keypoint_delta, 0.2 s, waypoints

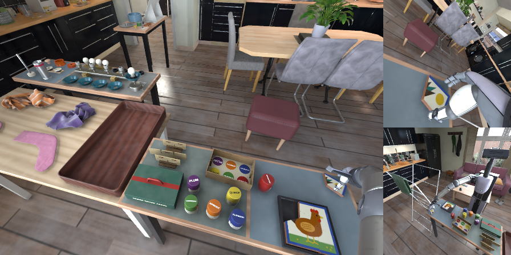R 587 634 317, -1 100 0, 72 0 69, 67, tips 13 -1 105, 20 79 105, 6 79 106, -8 34 55. Base. Camera 1510, 0 71 70, 100 0 0

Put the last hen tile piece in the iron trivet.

R501504501496500497503500502t500500500i500500500m500500500r500500499 B500500500
